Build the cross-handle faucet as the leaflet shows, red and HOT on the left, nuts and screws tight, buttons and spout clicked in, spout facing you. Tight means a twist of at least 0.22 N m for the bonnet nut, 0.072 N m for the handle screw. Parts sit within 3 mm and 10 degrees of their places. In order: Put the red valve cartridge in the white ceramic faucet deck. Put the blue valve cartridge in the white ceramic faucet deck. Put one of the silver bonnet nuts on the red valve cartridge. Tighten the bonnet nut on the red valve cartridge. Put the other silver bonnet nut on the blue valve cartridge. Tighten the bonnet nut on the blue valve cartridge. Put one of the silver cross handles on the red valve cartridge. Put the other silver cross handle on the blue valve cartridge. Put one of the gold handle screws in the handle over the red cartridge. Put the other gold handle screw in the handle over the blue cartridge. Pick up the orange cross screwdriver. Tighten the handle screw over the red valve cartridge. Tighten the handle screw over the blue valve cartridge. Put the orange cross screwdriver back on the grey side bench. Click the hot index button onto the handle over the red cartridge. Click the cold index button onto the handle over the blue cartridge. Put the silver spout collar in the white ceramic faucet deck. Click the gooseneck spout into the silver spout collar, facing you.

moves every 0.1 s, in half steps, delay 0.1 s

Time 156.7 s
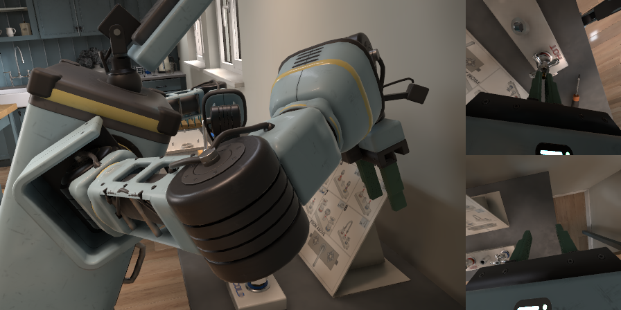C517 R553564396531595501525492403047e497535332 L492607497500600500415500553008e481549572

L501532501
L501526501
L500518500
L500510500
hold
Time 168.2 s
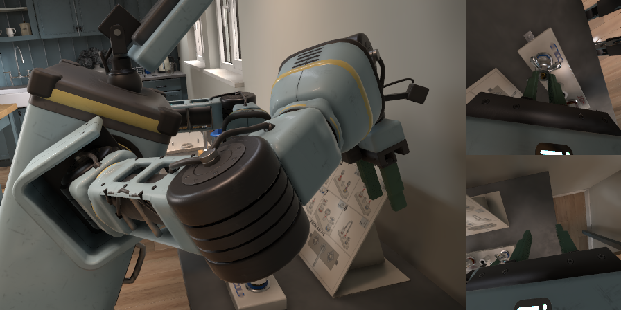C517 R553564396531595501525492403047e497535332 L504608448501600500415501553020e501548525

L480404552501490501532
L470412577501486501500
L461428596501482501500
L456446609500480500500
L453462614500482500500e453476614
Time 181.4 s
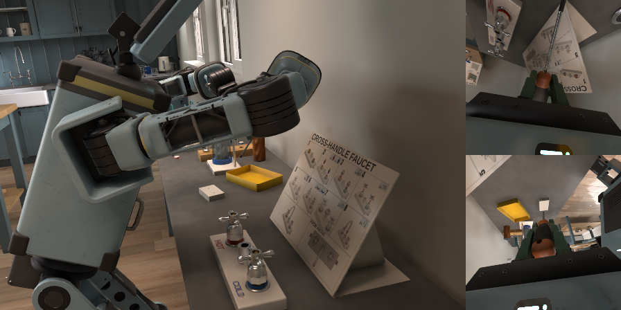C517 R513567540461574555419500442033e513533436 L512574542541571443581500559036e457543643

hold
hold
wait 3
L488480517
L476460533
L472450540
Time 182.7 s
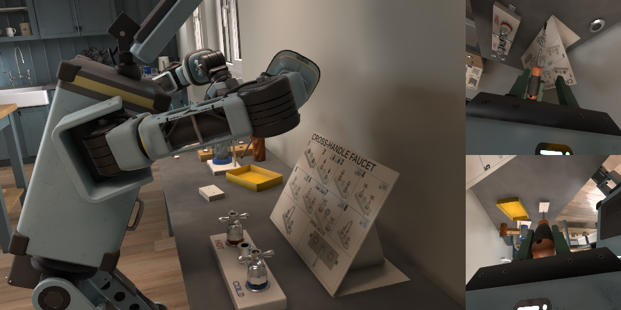C517 R513567539462577552430513430033e514533435 L504564563540579453580495560051e441538652

R494500479517434451500 L491504637539494510500e447490522
R492502477517432451500 L488504637538494511500e448496521
R494498476517430454500 L489502638538494509500
R492502474514428457500 L489502638538494509500
R491500476513428458500e500504497 L491502637539494510500
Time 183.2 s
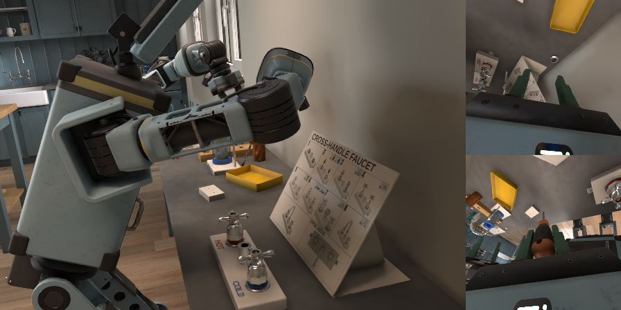C517 R511567532469585543498545411033e514536434 L501565600534593486578481560051e427537658

R491500476513426458500e497496494 L491502631538494509500
R492500474511424459500 L492500603531494507500
R491500473510424461500 L493500569524496505500
R491500473508424465500 L499502534
R491500473507422466500 L502500511504498502500
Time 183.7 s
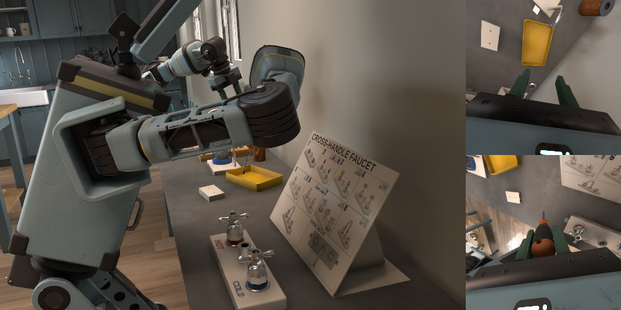C517 R509568525476591533572539442033e513537432 L499565627528595512577470556051e422538659

R491500473505420468500e499500496
R491500473504420469500e499498496 L500500500
R491500473503420470500e500504497
R491500473502418473500e500504497
R492496474501418475500
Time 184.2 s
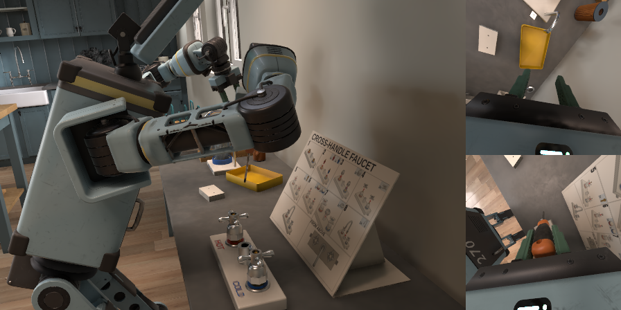C517 R506568518484596522598513513033e513537431 L499565627528595513577470556051e423537659

R491502473499418476500
R491498476498416477500
R492500474496416481500
R492500474495416483500e497490500
R492498474494416484500e493474495
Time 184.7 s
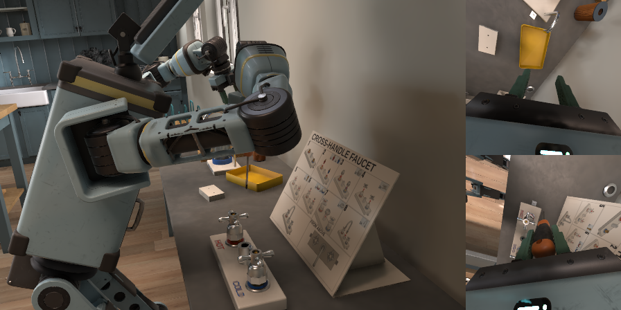C517 R504568511492599511560496580033e513538431 L499565627528595513577470556051e423538659

R491498476493416487500e489462491
R492500477490420490500e493472493
R495498483493438493500e492476497
R498500489496460496500e492478494
R500498494497480497500e494484497
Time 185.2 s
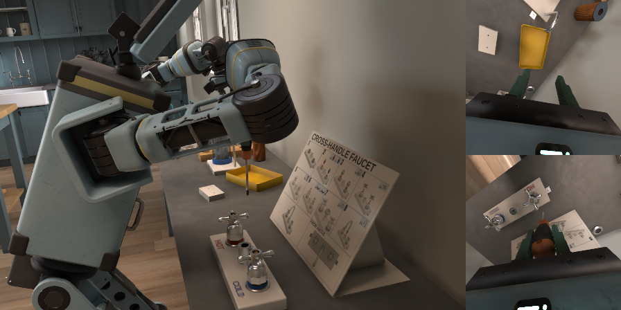C517 R502568505499600501496499600033e511531429 L499565627528595513577470556051e423537659

R499498499
hold
hold
R486508491
R472516482
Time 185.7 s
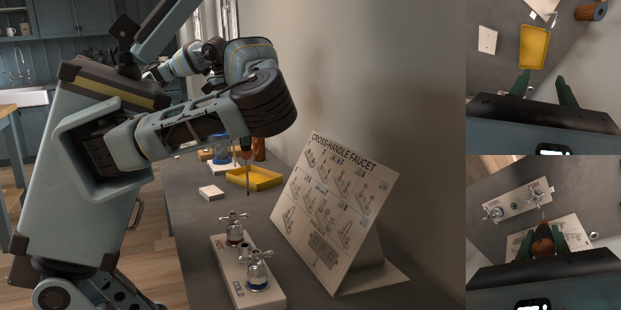C517 R502568504500600500490500600033e511530429 L499565627528595513577470556051e423538659

R464520479501500501500
R463522477
R465522477
R471522483500500500500
R483522491
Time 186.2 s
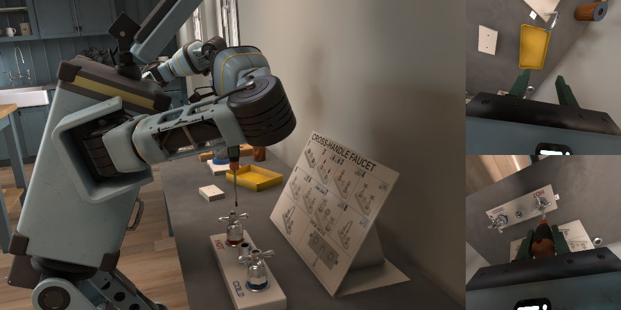C517 R492574498500600500490500600033e509533423 L499565627528595513577470556051e423538659

R494522497
R500520500
R501516501e500502497
hold
hold
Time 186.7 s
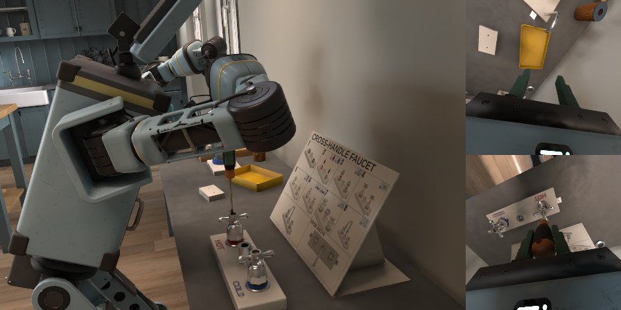C517 R491577497500600500490500600033e509534423 L499565627528595513577470556051e423538659

hold
R503506500
R503500500
R503504500
R501510499
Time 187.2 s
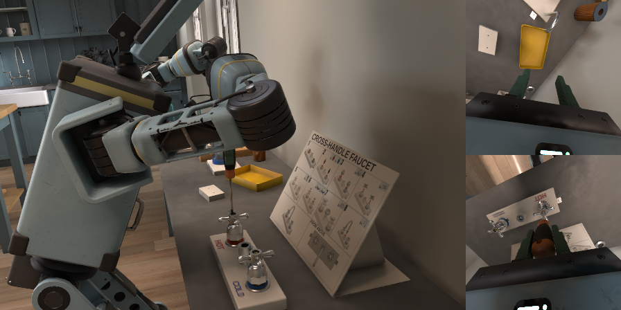C517 R491577497499600500490500600033e509534423 L499565627528595513577470556051e423538659

hold
hold
hold
R501512499500526500500
R500512500500556500500
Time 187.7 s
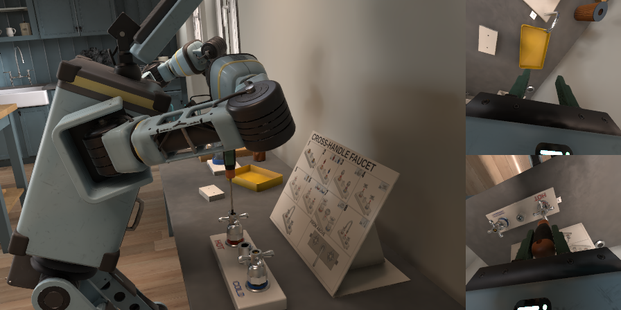C517 R491577497500600500493500600033e509534422 L499565627528595513577470556051e423538659

R500512500500576500500e494488497
R500512500500586500500e493484493
R500512500500592500500e493484495
R500512500499592501500e496488496
R500512500499592501500e497490500
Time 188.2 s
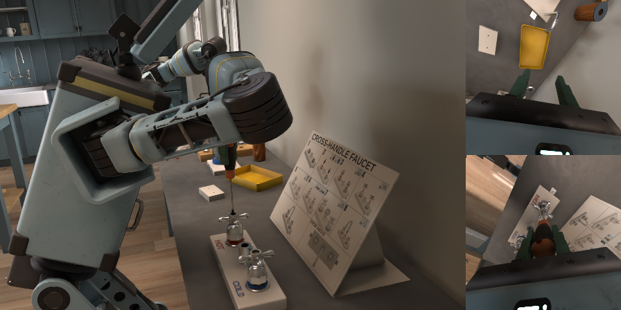C517 R491577497500600501564499577033e507529421 L499565627528595513577470556051e423538659

R500512500499590501500e494484497
R500512500499576501500
R500510500500560503500
R499510499501534501500
R499510499501512501500
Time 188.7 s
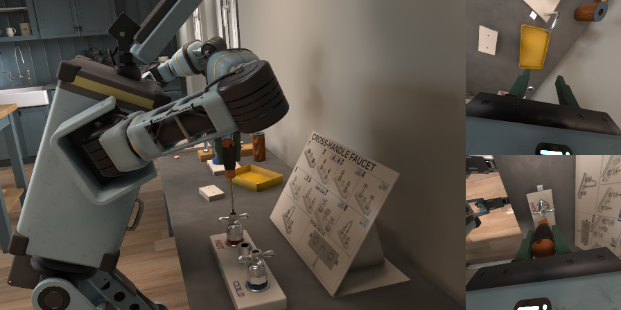C517 R492577498500600500598499519033e506526421 L499565627528595513577470556051e423538659

hold
hold
R501512501500526503500
R503512500500556503500
R503512500500576503500e493486495
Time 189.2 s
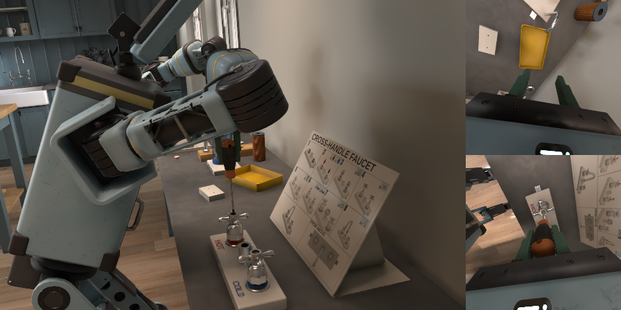C517 R492577497500600500600500503033e506525421 L499565627528595513577470556051e423538659

R501512499500586500500
R500512500500590500500
R500512500500592500500
R501512499501594501500e490484498
R501512499501590501500e489482494
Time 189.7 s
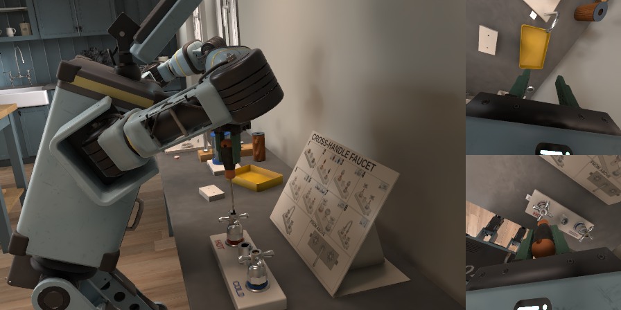C517 R492577497500600500570500429033e503519420 L499565627528595513577470556051e423538659

R500512500501576501500
R500512500501560501500
R500510500501534501500
R500510500501512501500
hold
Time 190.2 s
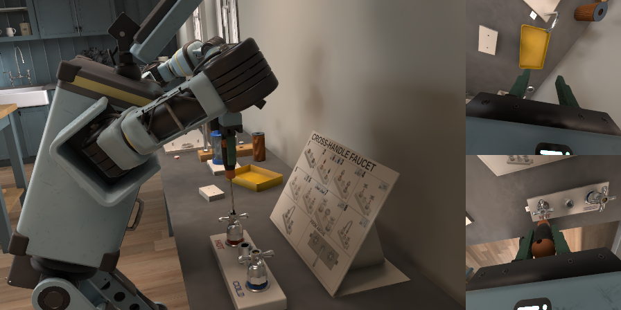C517 R492577497500600500524500403033e502517420 L499565627528595513577470556051e423538659

hold
R500510500501526501500
R501510499501556501500
R500510500501574501500e490484498
R500510500500582500500e489478502
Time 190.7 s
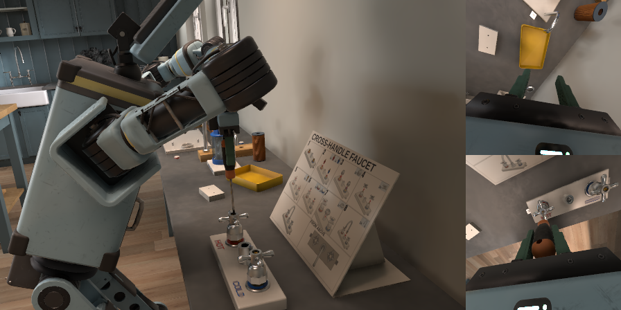C517 R492577497500600500497500400033e500514420 L499565627528595513577470556051e423538659

R500510500500586500500e499498499
R500510500500588500500e503506497
R500510500501588501500e496494498
R500510500501586501500e492486500
R500508500500574500500
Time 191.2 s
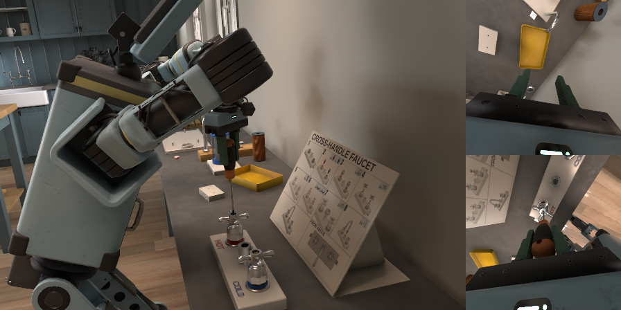C517 R492577497500600500425500434033e498511420 L499565627528595513577470556051e423537659

R500508500500558500500
R500508500500534500500
hold
hold
R500500500
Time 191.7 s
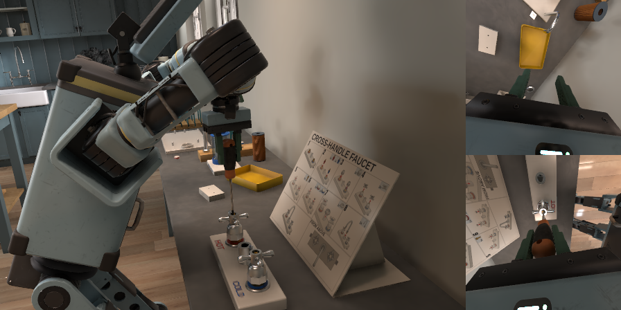C517 R492577497500600500407500464033e498510420 L499565627528595513577470556051e423537659

R500492500
R501490499500490500500
R500494500501472499500
R500498500500436500500
R501500499500404500500e513522499
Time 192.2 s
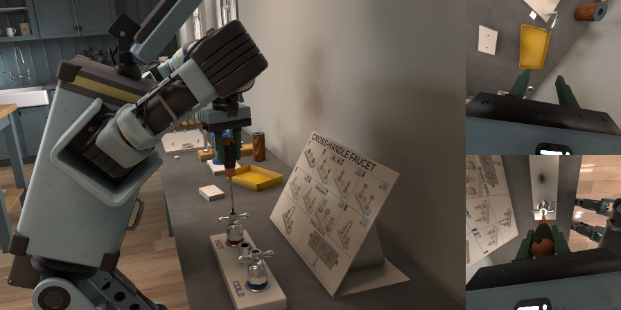C517 R492576497500600501414500449033e498512420 L499565627528595513577470556051e423537659

R503500500501390501500
R501500501500386500500
R501500501500386500500e515526502
R501500501500388500500
R500500503500388500500e514524503
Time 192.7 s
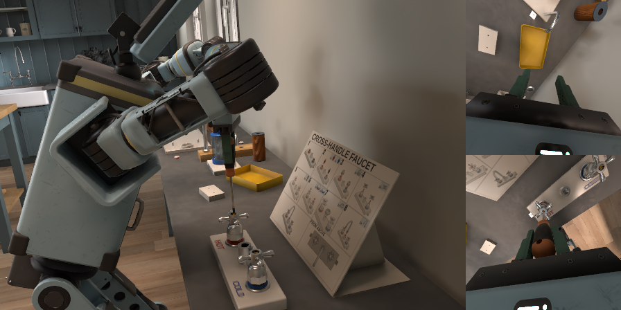C517 R492576497500600500501500400033e502519420 L499565627528595513577470556051e423538659

R499502501500386500500
R499502501500386500500e513524502
R500500500501386501500
R499500501501386501500e510522502
R499500501500386500500
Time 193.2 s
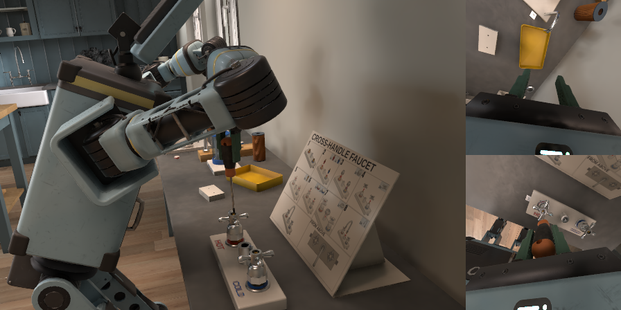C517 R492576497499600501589501455033e506526421 L499565627528595513577470556051e423538659

R499500501501386499500
R499500501501386499500e508520503
R500500500500388500500
R500500500500386500500
R499502499500386500500e510526505
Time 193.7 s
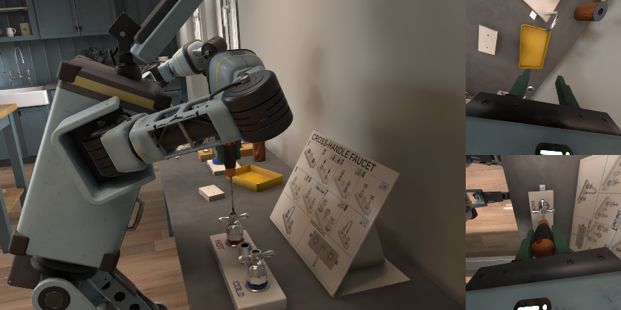C517 R492576497500600500582500557033e509533422 L499565627528595513577470556051e423538659

R497500500500386500500
R499500499500386500500e507520505
R500500500500390500500
R500500500501412499500
R499500499500438500500
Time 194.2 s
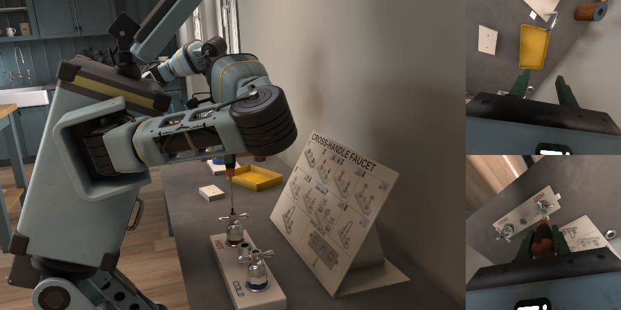C517 R491576497500600500491500600033e511538424 L499565627528595513577470556051e423537659

R499500499500462500500
R500502500501478501500
R500510500
R500516500500502500500
R500512500499526499500e499494496
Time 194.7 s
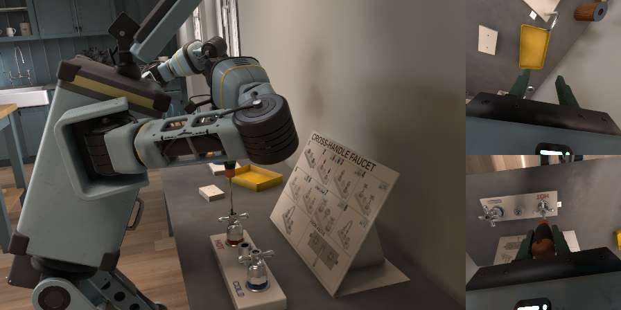C517 R491577497500600501465499594033e511541424 L499565627528595513577470556051e423537659

R501510501500554500500e496488496
R503510500500584500500e495486494
R501510501500604500500e494482497
R501510501499612499500e496482498
R503510500499614499500e496486498
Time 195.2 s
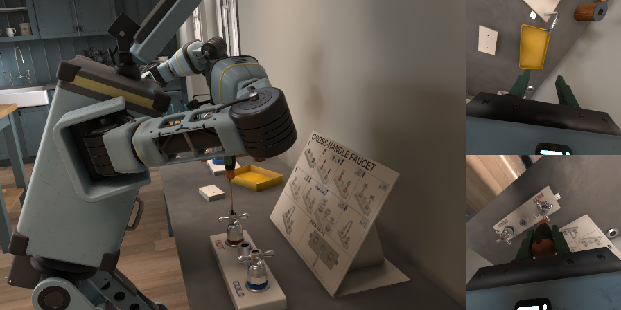C517 R491577497500600501533499594033e510536423 L499566627528595513577470556051e423538659

R503510500500614500500e495484494
R501510499500612500500e492482494
R501510499500612500500e490478493
R501510499499614501500e492480494
R501510499499614501500e492480494
